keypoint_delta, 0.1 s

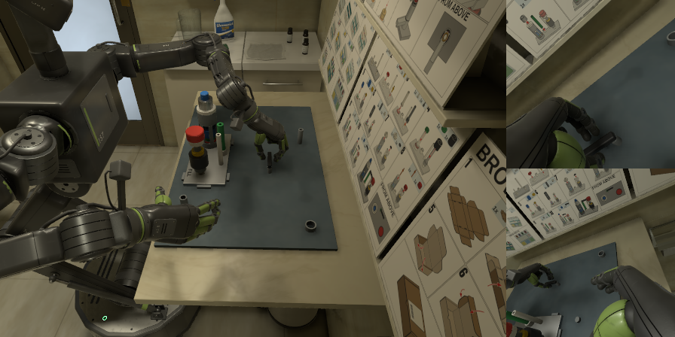R -136 494 459, 1 45 89, 96 25 -13, 96, tips 15 -12 123, 21 106 124, 4 106 125, -13 107 122, -28 104 102. L 47 622 748, 0 100 0, -100 0 4, 23, tips 15 -27 125, 23 -65 126, 6 -65 126, -10 -40 66, -22 -39 60. Base. Camera 674, 0 67 74, 100 0 0

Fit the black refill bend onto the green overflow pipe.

R500500500t500500500 L499507500510500500490500500t500494500i500506500m500505500r500500500l500501500 B500500500
